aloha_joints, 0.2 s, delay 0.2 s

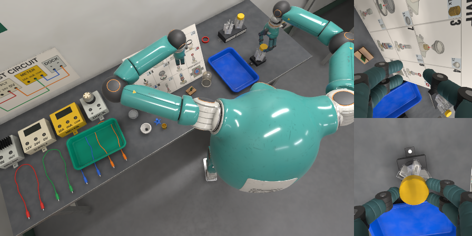R joints 85 43 -67 75 -94 91 24, 546 -147 127, -2 0 -100, -91 -42 1, 36, tips 0 -27 145, 12 26 147, -12 26 147. L joints 51 100 -28 133 -94 75 63, 402 331 248, 43 0 -90, 89 14 43, 28, tips 0 23 146, 12 -22 147, -12 -22 147. Torso joints 479. Base. Camera -281 307 1074, 39 4 -92, -1 -100 -5
[0.882, 1.749, -0.494, 2.326, -1.642, 1.302, 1.096, 0.22, 0.000, 0.023, 0.146, 0.012, -0.022, 0.147, -0.012, -0.022, 0.147, 1.490, 0.755, -1.172, 1.317, -1.640, 1.582, 0.425, 0.28, 0.000, -0.027, 0.145, 0.012, 0.026, 0.147, -0.012, 0.026, 0.147, 0.479, 0.000, 0.000, 0.000]

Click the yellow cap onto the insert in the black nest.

[0.882, 1.749, -0.494, 2.326, -1.642, 1.303, 1.096, 0.22, 0.000, 0.024, 0.146, 0.012, -0.022, 0.147, -0.012, -0.022, 0.147, 1.480, 0.751, -1.178, 1.314, -1.647, 1.570, 0.424, 0.17, 0.000, -0.022, 0.144, 0.012, 0.023, 0.146, -0.012, 0.022, 0.146, 0.479, 0.000, 0.000, 0.000]
